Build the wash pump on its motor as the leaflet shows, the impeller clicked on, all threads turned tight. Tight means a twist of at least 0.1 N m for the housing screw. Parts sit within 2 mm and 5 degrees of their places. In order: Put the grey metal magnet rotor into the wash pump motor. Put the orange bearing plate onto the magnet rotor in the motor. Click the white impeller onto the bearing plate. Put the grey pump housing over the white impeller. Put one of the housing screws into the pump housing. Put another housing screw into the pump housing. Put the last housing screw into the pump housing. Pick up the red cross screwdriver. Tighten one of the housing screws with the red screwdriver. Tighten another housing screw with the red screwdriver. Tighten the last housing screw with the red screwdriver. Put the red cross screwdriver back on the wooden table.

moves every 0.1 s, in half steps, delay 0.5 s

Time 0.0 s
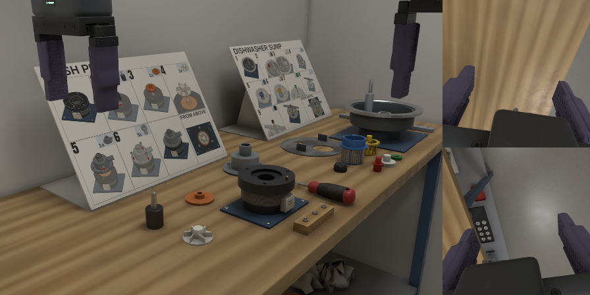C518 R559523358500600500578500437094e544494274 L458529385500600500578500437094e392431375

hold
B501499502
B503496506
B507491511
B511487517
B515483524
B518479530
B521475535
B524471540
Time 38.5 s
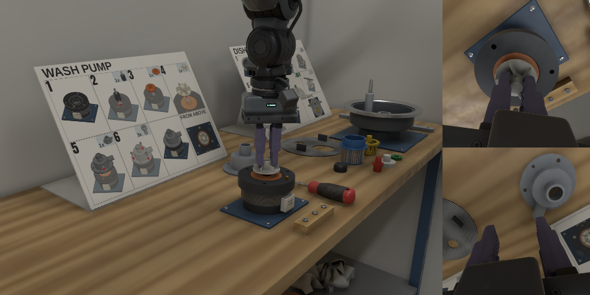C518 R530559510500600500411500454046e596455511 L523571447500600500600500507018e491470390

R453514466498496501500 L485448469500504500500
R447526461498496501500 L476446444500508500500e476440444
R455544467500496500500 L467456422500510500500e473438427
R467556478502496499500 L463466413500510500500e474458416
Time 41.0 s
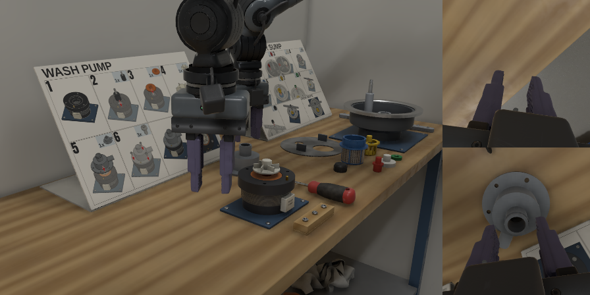C518 R516575501500600499414500449046e581468501 L499560390500600500599500486030e482460325

R500512500
hold
hold
R500500500500500500460
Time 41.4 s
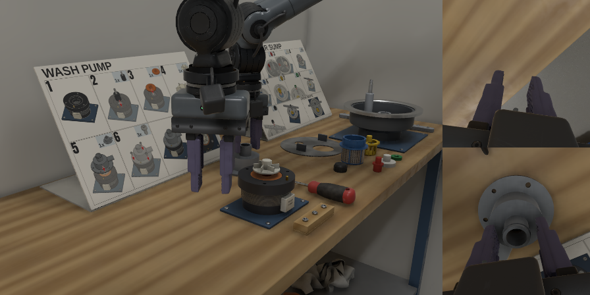C518 R516583501500600499414500449046e580474500 L499560390500600500599500486030e482461325

R500500500500500500460
R500500500500500500460
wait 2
R499500498500500500470
R499498498
R500484500
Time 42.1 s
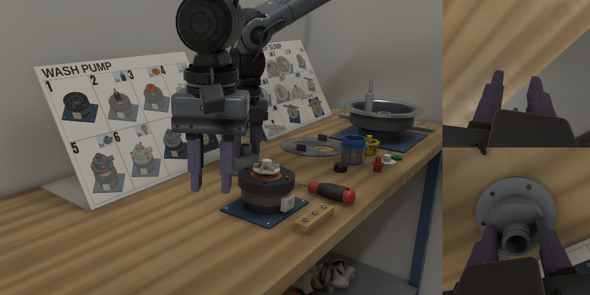C518 R516585501500600499414500449046e580476499 L499560390500600500599500486030e482461325

R500462500
R500436492500502500500
R504418476500506500500
R506418457500506500500
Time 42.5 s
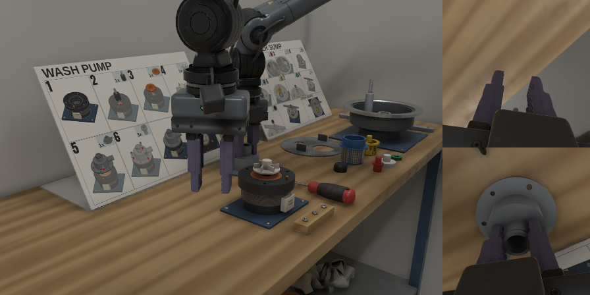C518 R516585501500600499414500449029e580476499 L499560390500600500599500486030e482461325

R510428439499506498500
R512442424499506498500
R511452416500506500500 L500500500
R512462411500506500500e489472484
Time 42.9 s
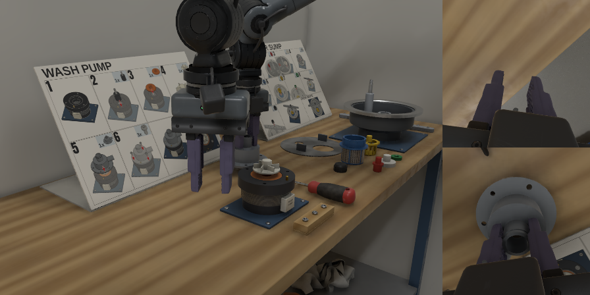C518 R516575499500600499413499450029e583468502 L499560390500600500599500486030e482461325

R512468409499506498500e484480480
R513476405499506498500e482494480
R513484405500508500500e479498477
R514494409500506500500e475496472
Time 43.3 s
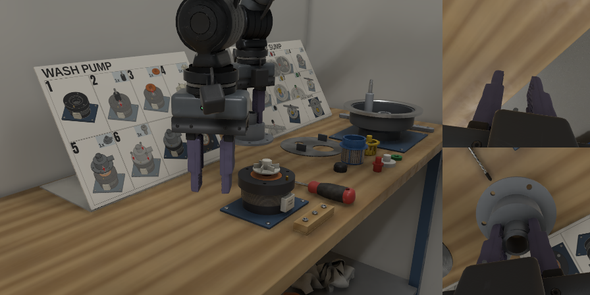C518 R519560485500600500411500454029e584460502 L499560390500600500599500486030e482461325

R511504416498506501500e473486464
R507526438e474498466
R505546465499504498500
R503548487
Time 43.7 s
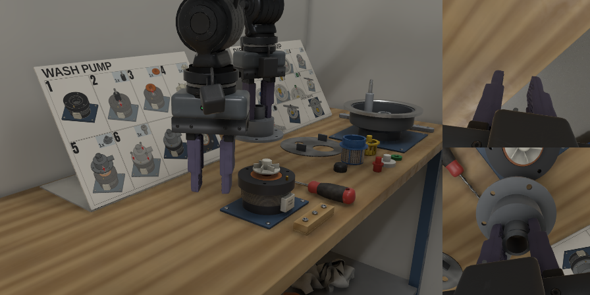C518 R521554467500600500409500458029e581457499 L499560390500600500599500486030e482461325

R501540496500502500500
R500524500
hold
hold
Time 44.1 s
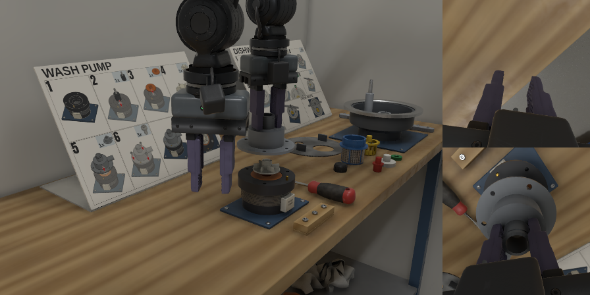C518 R523555449500600500407500462029e575456492 L499560390500600500599500486030e482461325

hold
R500500500
R502504501
R502508501
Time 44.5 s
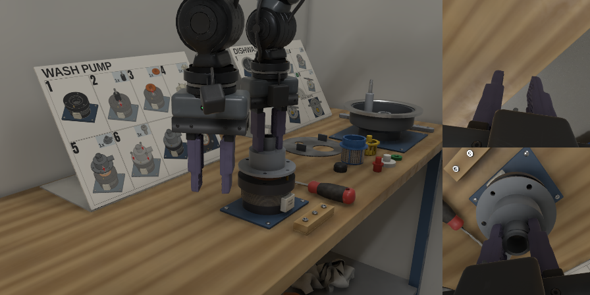C518 R524564447500600500407500464029e573462490 L499560390500600500599500486030e482461325

R500510500
R498512501
R499514498
R501514498
R501514498
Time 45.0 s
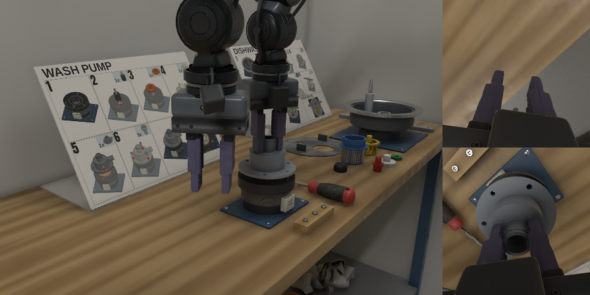C518 R524565448500600500407500464029e573462491 L499560390500600500599500486030e482461325

hold
hold
R502494499
R501484502
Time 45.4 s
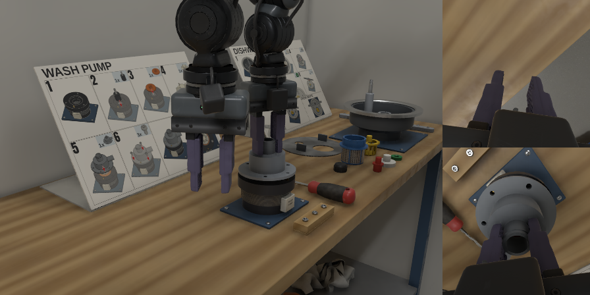C518 R524566448502600499407501464029e573463490 L498560390500600500599500486030e482461325

R501486502
hold
hold
hold
